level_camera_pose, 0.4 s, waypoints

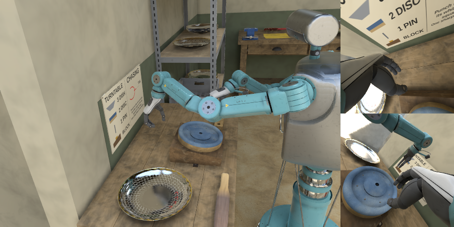R 171 622 1251, -33 94 -9, -90 -35 -26, 42, tips 15 18 124, 24 75 126, 6 75 125. L -100 621 1169, 33 94 10, 90 -34 28, 42, tips 15 -18 124, 24 -75 125, 7 -76 125. Base. Camera 811, -3 44 90, 100 6 0
R543655563467594491410465474042t500500500i500500500m500500500 L475655542533594510590466528042t500500500i500500500m500500500 B500500500

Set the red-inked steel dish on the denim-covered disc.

R542655563467594491410466473042 L475655542533594510590466528043 B518549577
